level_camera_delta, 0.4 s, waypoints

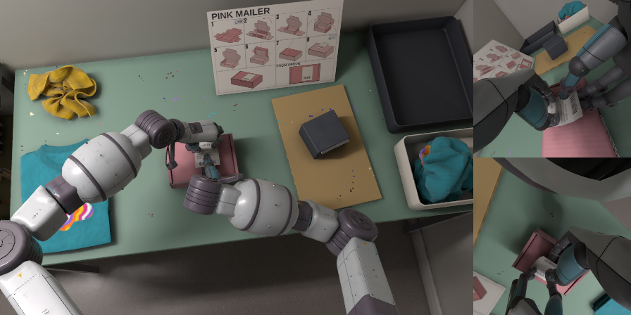R -87 1215 358, -15 48 86, 9 88 -47, 18, tips 21 39 153, 30 77 154, 6 78 154. L -100 1241 427, 1 100 0, -91 1 -42, 30, tips 21 -33 153, 30 -84 155, 6 -83 154. Base. Camera 2106, 0 95 30, 100 0 0

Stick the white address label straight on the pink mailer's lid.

R500501502500500500499t500500500i500500500m500500500 L499512500500500499502t498501501i500500500m501499501 B500500500
